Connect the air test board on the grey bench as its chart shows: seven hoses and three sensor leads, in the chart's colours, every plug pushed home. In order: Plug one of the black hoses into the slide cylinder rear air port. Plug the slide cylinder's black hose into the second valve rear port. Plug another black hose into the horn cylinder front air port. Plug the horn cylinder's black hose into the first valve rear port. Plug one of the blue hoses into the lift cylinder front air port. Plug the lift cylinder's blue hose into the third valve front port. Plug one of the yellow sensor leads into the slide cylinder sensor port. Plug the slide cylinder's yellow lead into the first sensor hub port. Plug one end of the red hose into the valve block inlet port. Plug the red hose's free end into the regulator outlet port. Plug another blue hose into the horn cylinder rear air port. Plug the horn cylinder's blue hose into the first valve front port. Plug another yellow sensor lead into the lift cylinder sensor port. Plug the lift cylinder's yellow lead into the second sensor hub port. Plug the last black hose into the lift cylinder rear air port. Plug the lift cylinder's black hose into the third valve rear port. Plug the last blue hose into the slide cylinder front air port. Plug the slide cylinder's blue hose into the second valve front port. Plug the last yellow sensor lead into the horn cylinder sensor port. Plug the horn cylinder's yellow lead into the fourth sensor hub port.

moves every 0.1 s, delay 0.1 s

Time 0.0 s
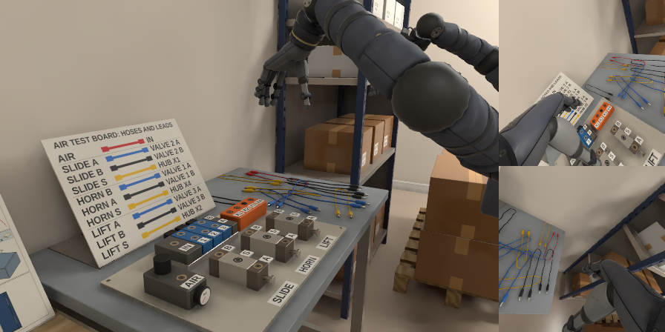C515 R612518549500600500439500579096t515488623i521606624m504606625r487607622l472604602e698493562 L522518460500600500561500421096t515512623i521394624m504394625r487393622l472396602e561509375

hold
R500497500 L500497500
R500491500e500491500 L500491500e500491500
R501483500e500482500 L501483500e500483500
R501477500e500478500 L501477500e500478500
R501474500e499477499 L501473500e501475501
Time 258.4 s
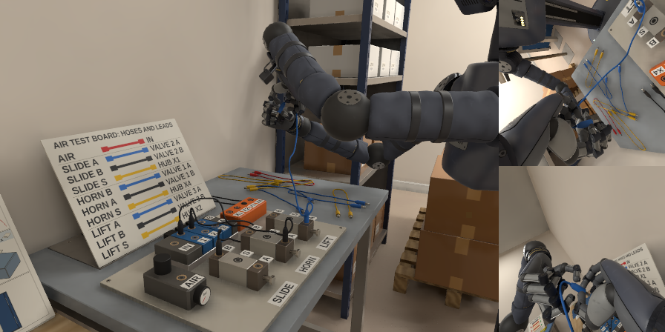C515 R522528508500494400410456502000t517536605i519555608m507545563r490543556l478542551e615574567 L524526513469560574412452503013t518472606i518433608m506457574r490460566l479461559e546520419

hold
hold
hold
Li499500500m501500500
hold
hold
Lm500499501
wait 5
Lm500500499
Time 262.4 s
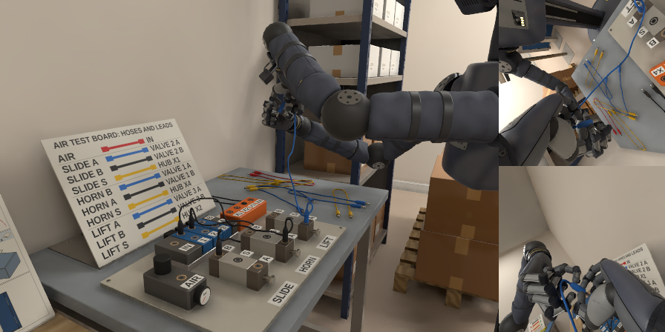C515 R522528508500494400410456502000t518535606i519555608m507545563r490543556l478542551e615574567 L524526513469560574412452503007t518469606i518438608m507456574r490460566l479461559e546521419

Li501505500
Lt500503500i501505500
Li501505500
Li500505500
Lt500494498i500504497m500500499r500500499
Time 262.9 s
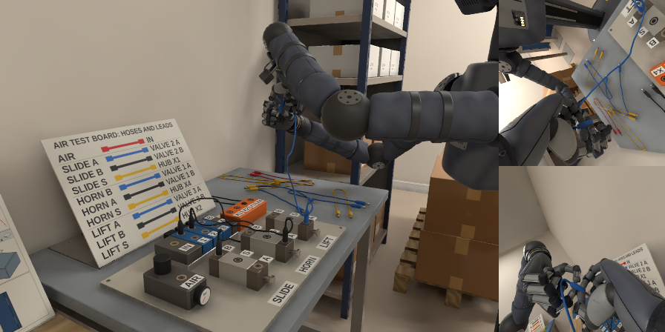C515 R522528508500494400410456502000t518535606i519555608m507545563r490543556l478542551e615574567 L524526513469560574412452503006t518471606i519445608m507457574r490460566l479461559e546521419

Lt501486495i502511493m500500497r500500497l500500498
Lt502479490i504517487m500500497l501500497
Rt501509496i502489492 Lt503479489i505519486m500500497r500500497
Rt501500500i500499500 Lt503479488i505521485m500500497r500500497l501499497
Rt501498500i500501500 Lm500500497r500500497
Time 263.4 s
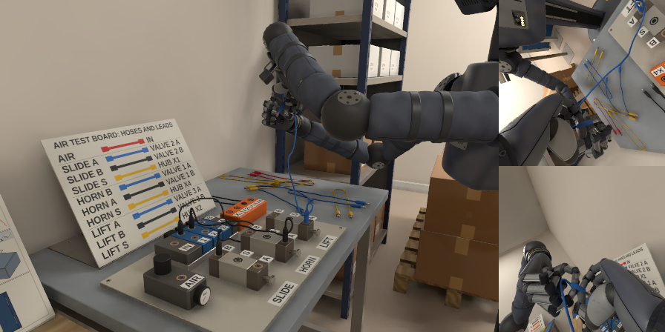C515 R522528508500494400410456502000t518535606i520556608m507545563r490543556l478542551e615574567 L524526513469560574412452503000t518466606i519445608m507457571r490460563l479461557e546521419

Rt501497501i498502500 Lm500500497r500500497l500500498
Rt500496501i499503499 Lt502480488i505522484m500500497r500499497l500500498
Rt500493500i499508499m500499503r500499502l500499501
Ri498509499m500499506r500496504l501497503 Lt502479487m500500497r500499498l500499498
Rt500498500i499506500r500499505l500499504
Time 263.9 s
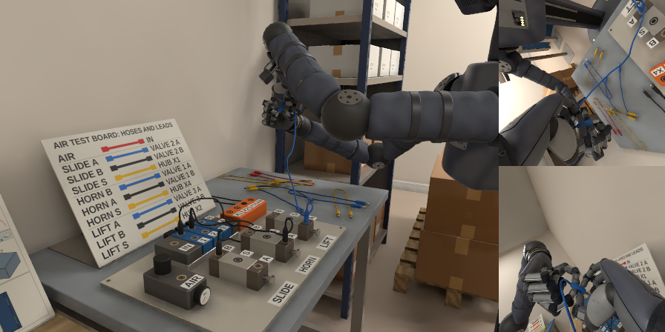C515 R522528508500494400410456502007t518530607i519560608m507545563r490543556l478542551e615574567 L524526513469560574412452503000t517465606i519445609m507456567r490460559l479460553e546520419

Rt499501500i499501500m500500506r500499503l501499503
Rm499500506r500500506l500501504 Lt503479487i505522483m500499498r500499499l500499499
R500501506t499499500i500501500l501499504
R501502517t500498500r500499505l501499504
R504503523m500500501r500500502e508498508 Lm500500499r499499499l500499499
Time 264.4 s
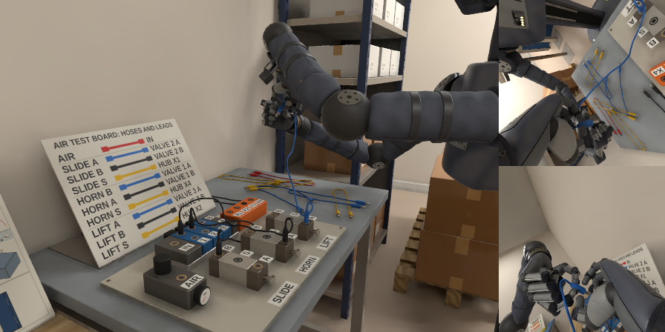C515 R522529509500494400410456502012t517528606i517566608m506543573r490540564l478540557e615574567 L524526513469560574412452503000t517466606i519445609m507455564r490459557l478459552e546521419

R508504523l500500501e511498509
R507504517e509500506
hold
hold
R500500499
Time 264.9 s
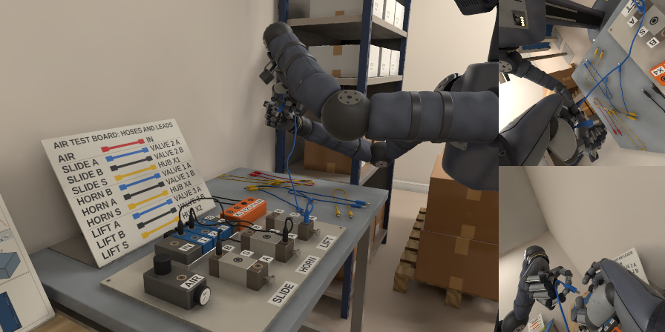C515 R524530519500494400410456503014t517526606i517567608m506543574r490540566l479539559e619574571 L524526513469560574412452503000t517466606i519445609m507455563r490458556l478458551e546521419

hold
R500501501500501499500 L499501498501498500500
R499504504503504496500 L496504493502494499500
R497509506507506493500 L492507486503489498500
R497512507509508491500 L488509482505485497500e499515472
